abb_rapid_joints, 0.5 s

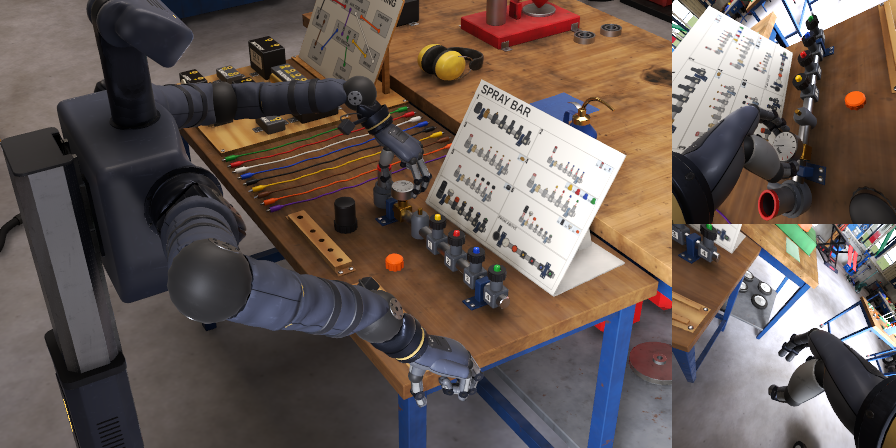R joints 35 120 -69 132 47 -24 63, 337 -468 981, 1 1 -100, 98 -18 0, 48, tips 15 15 125, 24 78 125, 6 78 126, -10 40 66, -21 39 59. L joints 62 36 -62 84 76 -63 -15, 612 127 957, -1 1 -100, -59 81 1, 48, tips 15 -15 124, 24 -78 125, 6 -78 125, -10 -42 57, -22 -41 52. Torso joints 739. Base. Camera -231 -1348 1985, 35 76 -55, 89 -45 -5
T_ROB_R: MoveAbsJ [35.1,120.0,-68.8,132.5,47.0,-24.4,63.2], vmax, fine, tool0;
T_ROB_R: g_MoveTo 47.9;
T_ROB_R: Set_thumb [15.2,15.3,124.7];
T_ROB_R: Set_index [23.7,78.1,125.4];
T_ROB_R: Set_middle [6.4,78.3,125.6];
T_ROB_R: Set_ring [-9.6,40.3,65.7];
T_ROB_R: Set_little [-21.0,39.4,59.3];
T_ROB_L: MoveAbsJ [62.2,36.3,-61.8,84.1,75.5,-62.5,-14.5], vmax, fine, tool0;
T_ROB_L: g_MoveTo 48.0;
T_ROB_L: Set_thumb [14.6,-15.2,124.4];
T_ROB_L: Set_index [23.9,-78.0,125.3];
T_ROB_L: Set_middle [6.0,-78.4,125.1];
T_ROB_L: Set_ring [-9.8,-41.6,57.4];
T_ROB_L: Set_little [-22.1,-40.6,52.3];
Set_torso [739.1];
Set_base [0.0,0.0,0.0];

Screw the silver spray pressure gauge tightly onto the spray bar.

T_ROB_R: MoveAbsJ [35.2,119.9,-68.8,132.4,46.9,-24.5,63.2], vmax, fine, tool0;
T_ROB_R: g_MoveTo 47.5;
T_ROB_R: Set_thumb [14.9,15.7,124.9];
T_ROB_R: Set_index [23.6,77.4,125.4];
T_ROB_R: Set_ring [-9.7,40.5,65.7];
T_ROB_R: Set_little [-20.7,39.4,59.3];
T_ROB_L: MoveAbsJ [57.4,30.3,-60.5,96.5,31.9,-83.7,57.0], vmax, fine, tool0;
T_ROB_L: g_MoveTo 47.5;
T_ROB_L: Set_thumb [14.1,-15.9,124.4];
T_ROB_L: Set_index [23.9,-77.6,125.3];
T_ROB_L: Set_middle [6.0,-77.6,125.1];
T_ROB_L: Set_ring [-9.9,-41.6,57.4];
T_ROB_L: Set_little [-21.2,-40.7,52.2];
